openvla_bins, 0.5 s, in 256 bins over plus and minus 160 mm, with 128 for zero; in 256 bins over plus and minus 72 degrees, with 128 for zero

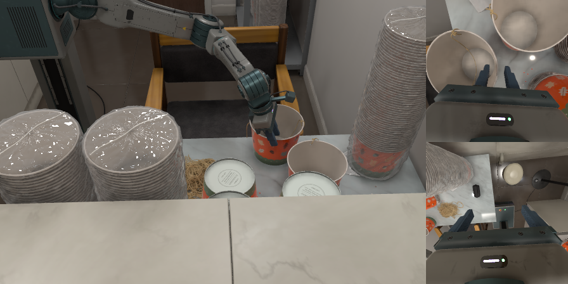R -594 -84 832, 2 71 70, -100 3 1, 110. L 187 -15 1276, 37 67 64, -24 73 -64, 33. Camera 1028, -2 -72 -70

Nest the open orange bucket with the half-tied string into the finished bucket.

128 128 128 128 128 128 255 128 128 128 128 128 127 0
